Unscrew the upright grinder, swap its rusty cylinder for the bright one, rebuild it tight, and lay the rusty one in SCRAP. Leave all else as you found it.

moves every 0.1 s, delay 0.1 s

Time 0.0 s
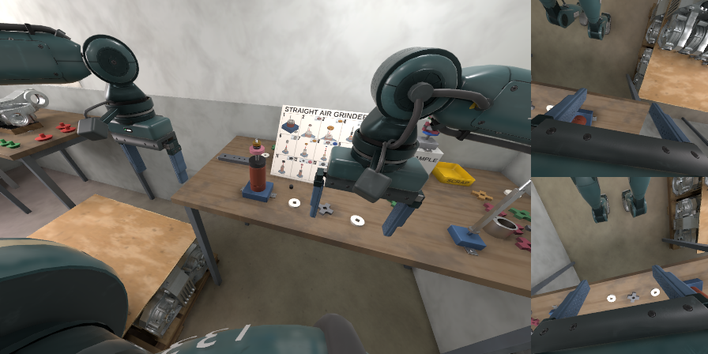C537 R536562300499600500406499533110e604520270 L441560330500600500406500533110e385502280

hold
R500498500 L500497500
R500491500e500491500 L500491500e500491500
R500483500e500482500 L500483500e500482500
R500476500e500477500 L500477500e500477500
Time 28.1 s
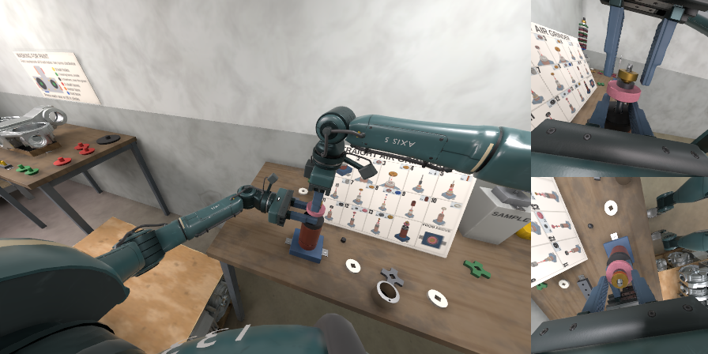C537 R535586334500600500458500409042e589527282 L537596332593500464464500407033e428594304

hold
hold
hold
hold
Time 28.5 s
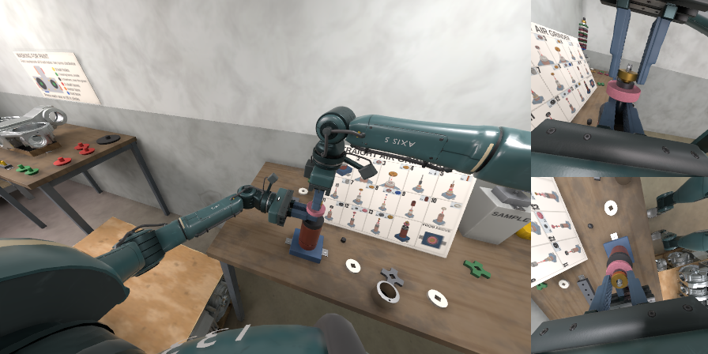C537 R535586334500600500458500409027e589527282 L537596332593500464464500407012e428594304

hold
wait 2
R500500500500477500500
R500500500500454501500
R500500500500446501500
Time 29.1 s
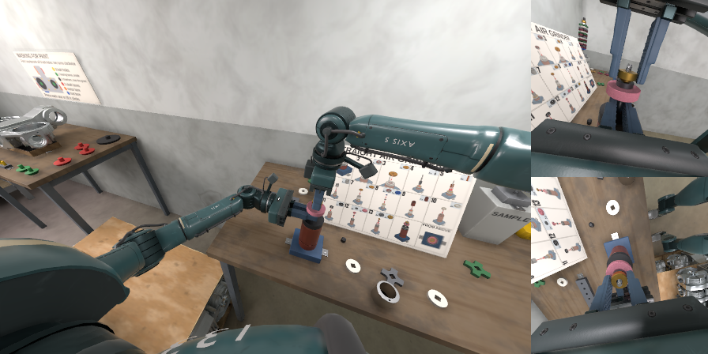C537 R535586334500600500470500404027e589528282 L537596332593500464464500407011e428594304

R500499500500445500500
R500499500500445500500
R500499500500445501500
R500499500500445501500
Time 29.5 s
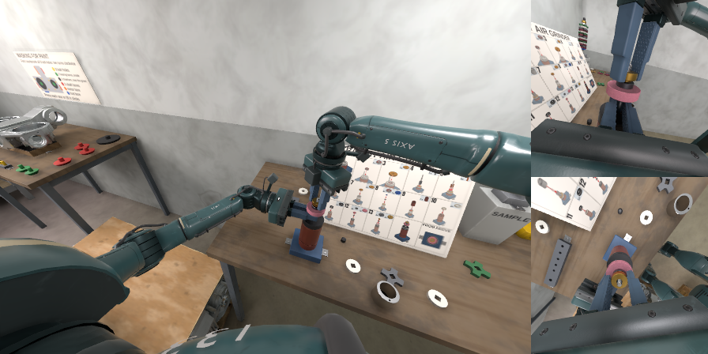C537 R535586334500600500549500413027e589530283 L537596332593500464464500407011e428594304

R500499500500445500500
R499499500500445500500
R499499500500445500500
R500499500500445500500
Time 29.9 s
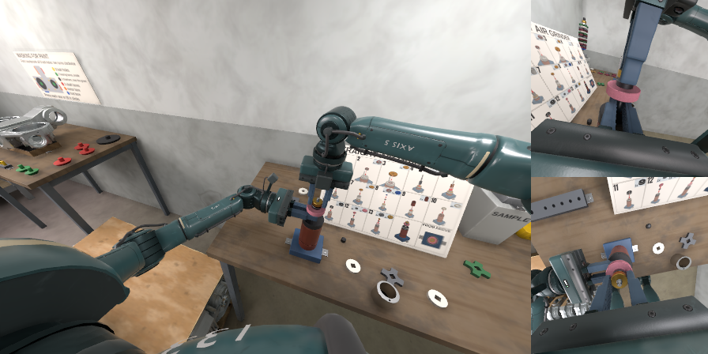C537 R535586334500600500597500477027e589531283 L537596332593500464464500407011e428594304

R500499500499445500500
R500499500499445500500
R500499500500445500500
R500499500500445501500
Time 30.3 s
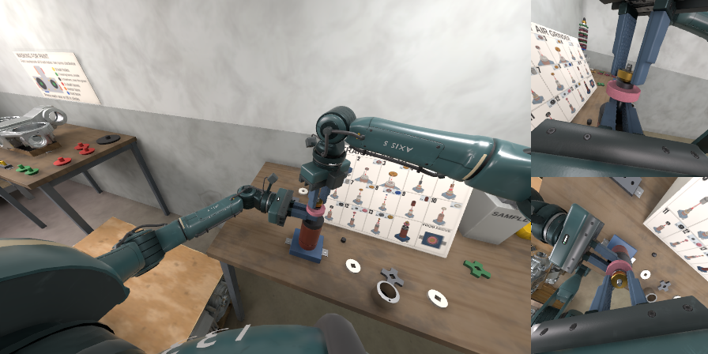C537 R535586334500600500583500555027e589533283 L537596332593499464464500407011e428594304

R500499500500445500500
R500499500500444500500
R500499500500445500500
R500499500500446500500
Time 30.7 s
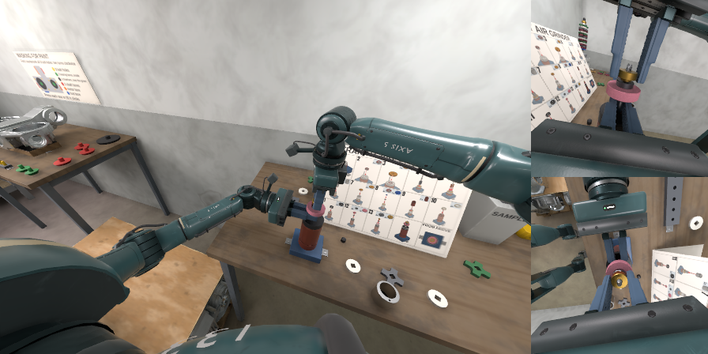C537 R535586334500600500516500599027e590534283 L537596332593499464464500407011e428594304

R500499500500445500500
R500499500499445500500
R500499500499445500500
R500499500500445500500
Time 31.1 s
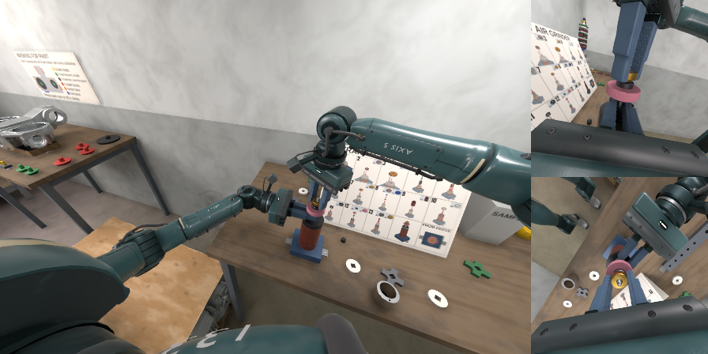C537 R535586334500600500439500579027e590535283 L537596332593500464464500407011e428594304

R500499499500445500500
R500499500500445500500
R500499500500444500500
R500499500500445500500
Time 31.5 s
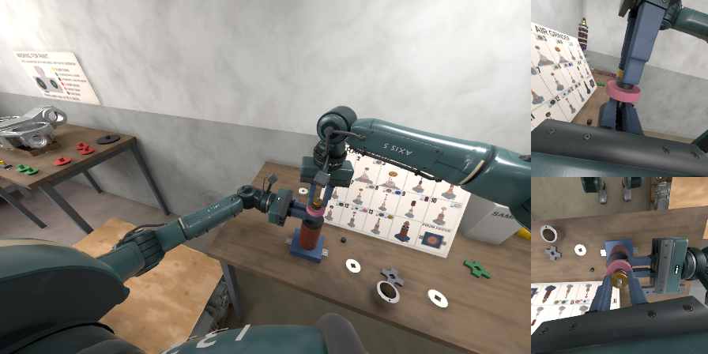C537 R535586334500600500400500509027e590536283 L537596332593500464464500407011e428594304

R500499500500452500510
R500499500500491500508
R500500500500532499500
R500500500500551499500
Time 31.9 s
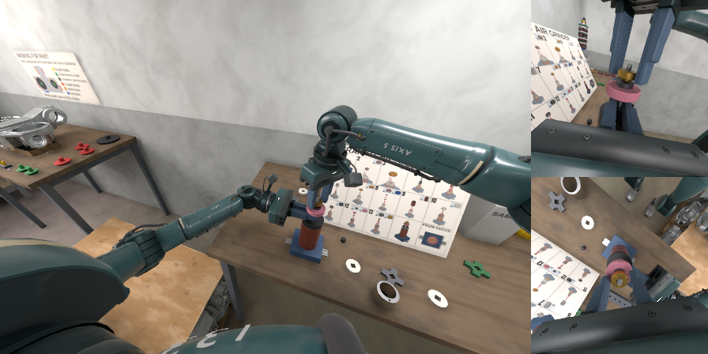C537 R535585334500600500410500456036e590536283 L537596332593500464464500407011e428594304

R500500500500555500500
R500500500500556500500e501496499
R500501500500556500500
R500500500500555500500
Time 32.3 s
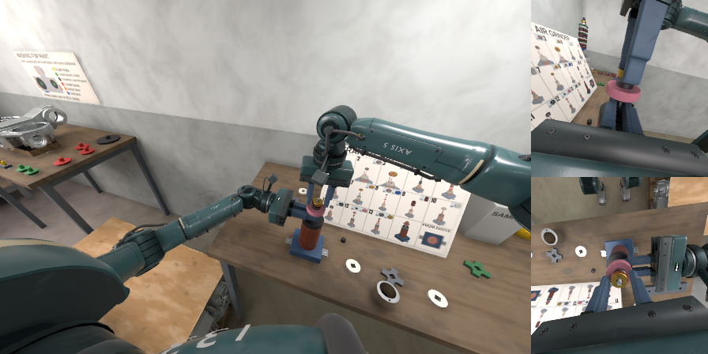C537 R535586334500600500406500533035e589535283 L537596332593500464464500407011e428594304

R500500500500555500500
R500500500500555500500
R500501500500555500500
R500500500500555500500
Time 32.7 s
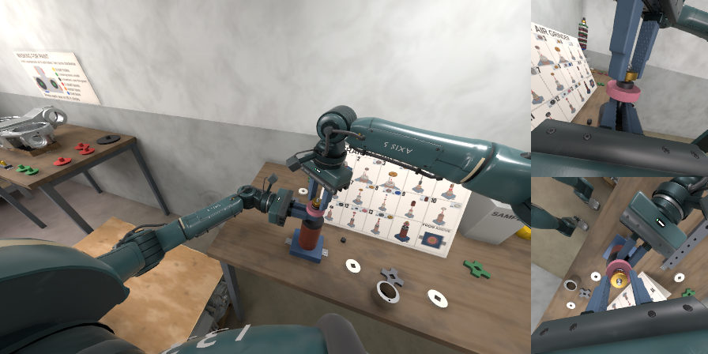C537 R535586334500600500461500592035e589535283 L537596332593500464464500407011e428594304

R500500500500555500500
R500500500500555500500
R500500500500555500500
R500500500500555499500e500494499
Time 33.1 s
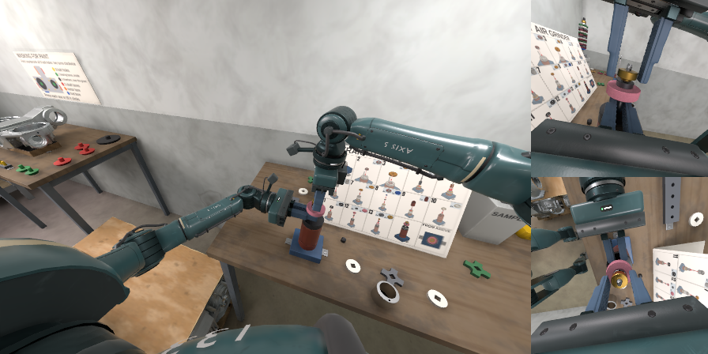C537 R535586334500600500540500592035e590534283 L537596332593500464464500407011e428594304

R500500500500555499500
R500500500500556500500
R500500500500555500500
R500500500500554500500
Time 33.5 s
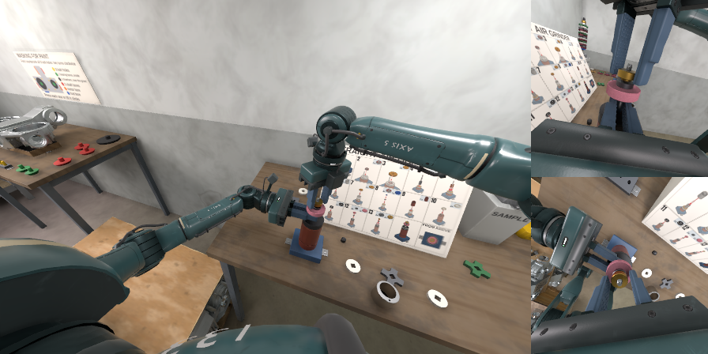C537 R535586334500600500595500532035e589532283 L537596332593500464464500407011e428594304

R499500500500555500500
R500500500500555499500
R500500500500555499500
R500500500500555500500
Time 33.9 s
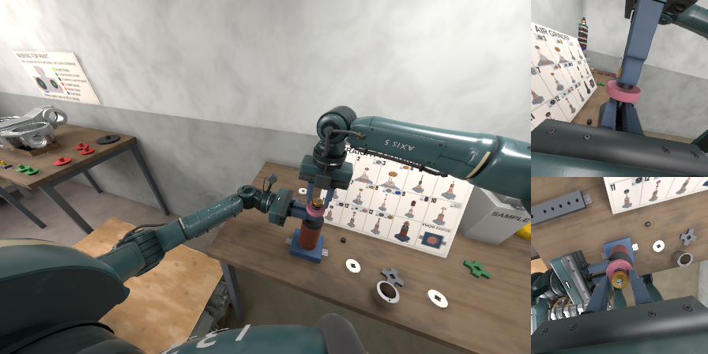C537 R535586334500600500588500453035e589531283 L537596332593500464464500407011e428594304

R500500500500555500500
R500500500500555500500
R500500500500555500500e499492499
R500500500500555500500
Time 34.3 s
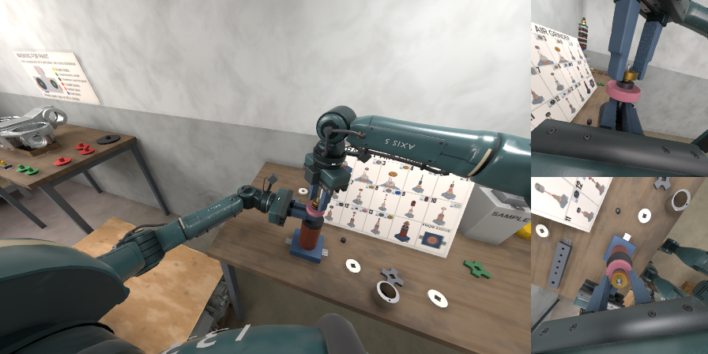C537 R535586334500600500526500403035e589530283 L537596332593500464464500407011e428594304

R500500500500552500500
R500500500500533500500
hold
hold
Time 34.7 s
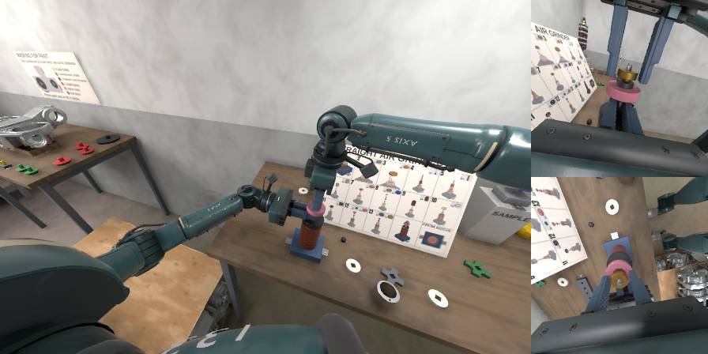C537 R535585334500600500458500409035e589527282 L537596332593500464464500407011e428594304

hold
R500500500500477500466
R500500500500455500500
R500500500500445500500
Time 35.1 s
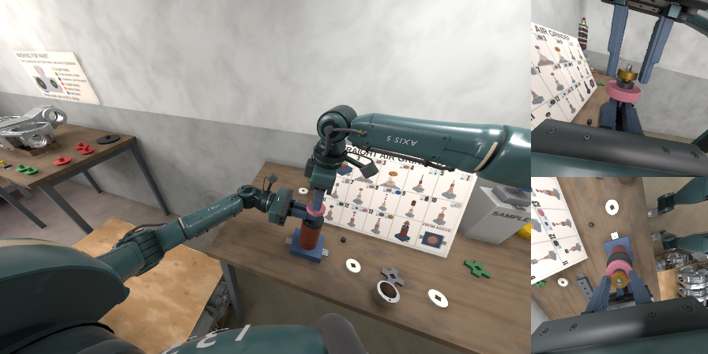C537 R535585334500600500469500405030e589527282 L537596332593500464464500407011e428594304

R499500500500444500500
R499500500500445500500
R500500500500446500500
R500500500500445500500
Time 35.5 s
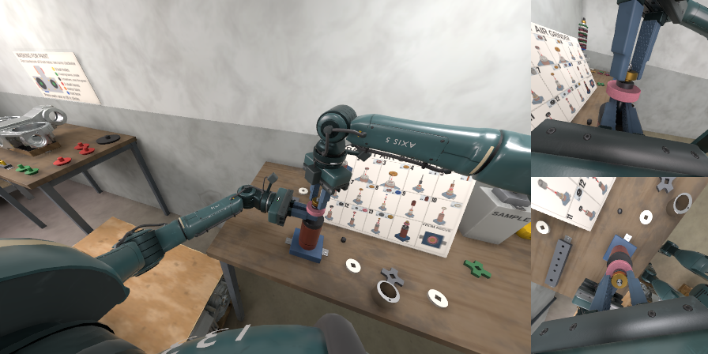C537 R535585334500600500549500413027e589529282 L537596332593500464464500407011e428594304

R500500500500445500500
R500500500499445500500
R500500500499445500500
R500500500500445500500
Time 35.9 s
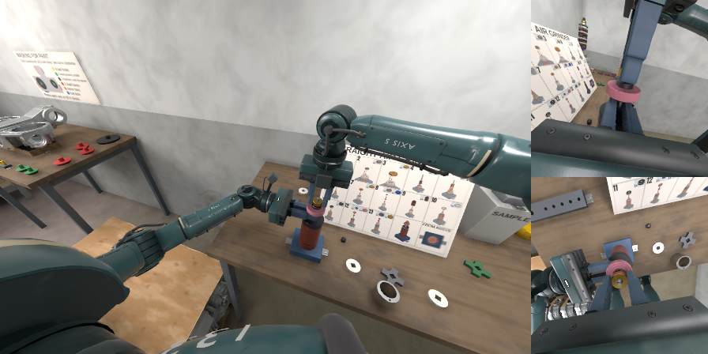C537 R535585334500600500597500476027e589531283 L537596332593500464464500407011e428594304

R500500500500445500500
R500500500500444500500
R500500500500445500500
R500500500499445500500
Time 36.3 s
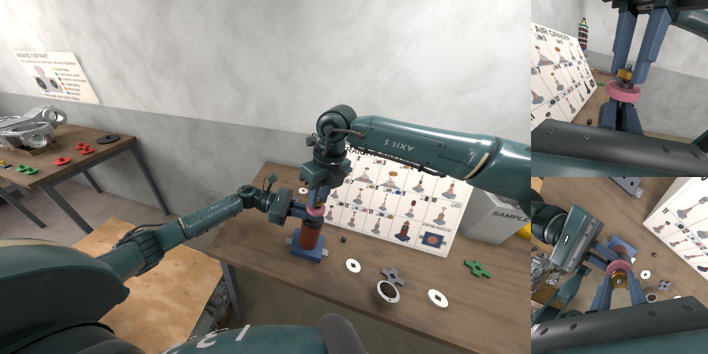C537 R535585334500600500584500555027e589532283 L537596332593500464464500407011e428594304

R500500500499445500500
R500500500500444500500
R500500500500445500500
R500499500500445500500
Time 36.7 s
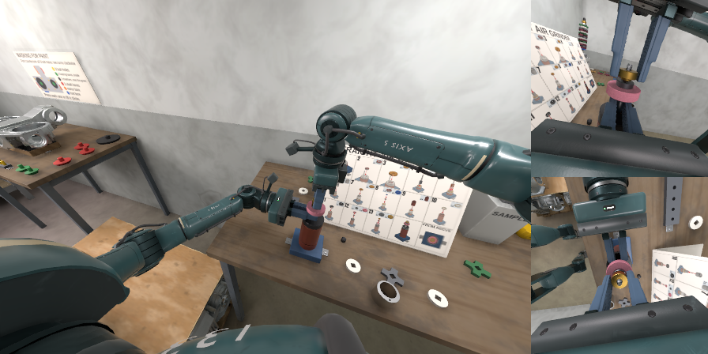C537 R535585334500600500517500599027e589534283 L537596332593500464464500407011e428594304

R500499500499445500500
R500499500499445500500
R500499500500445500500
R500499500500445500500
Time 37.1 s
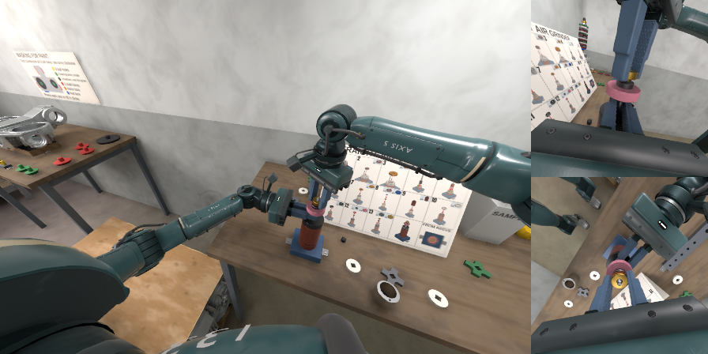C537 R535585334500600500439500579027e589535283 L537596332593500464464500407011e428594304

R500499500500445500500
R500499500500445500500
R500499500500445500500
R500499500500445500500
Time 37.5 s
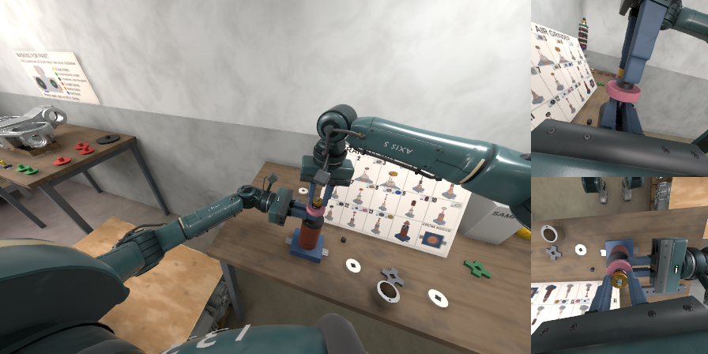C537 R535585334500600500400500509027e590535283 L537596332593500464464500407011e428594304

R500499500500452500510
R500499500500490500508
R500500500500531500500
R500501500500551500500
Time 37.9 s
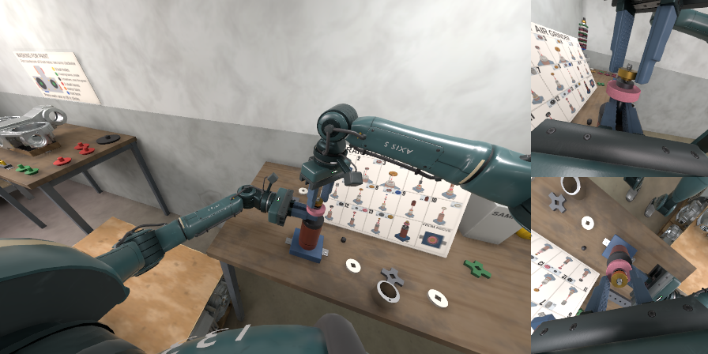C537 R535585334500600500410500457035e590536283 L537596332593500464464500407011e428594304

R500501500500555500500e500496500
R500500500500555500500
R500500500500555500500
R500500500499555500500
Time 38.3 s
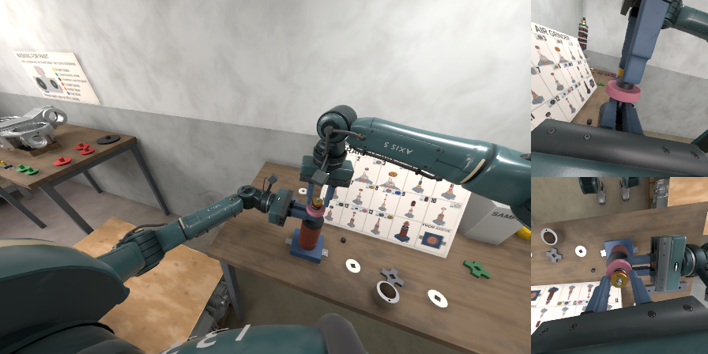C537 R535585334500600501406500533035e590535283 L537597332593500464464500407011e428594304

R500500500499555500500
R500500500500555500500
R500500500500555499500
R500500500500555499500
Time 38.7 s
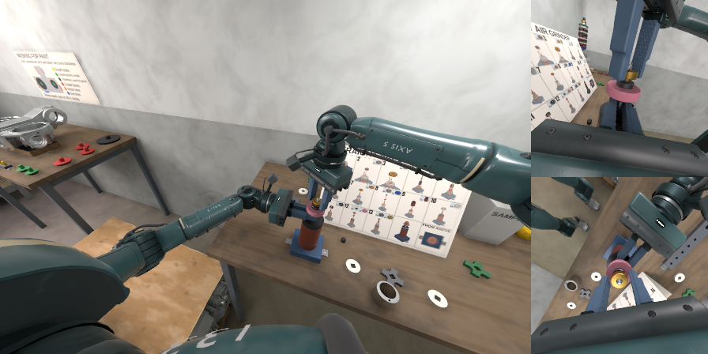C537 R535585334500600500461500592035e589535283 L537597332593500464464500407011e428594304

R500500500500554500500
R500500500501555500500
R500500500500555500500e500493499
R500500500500555500500
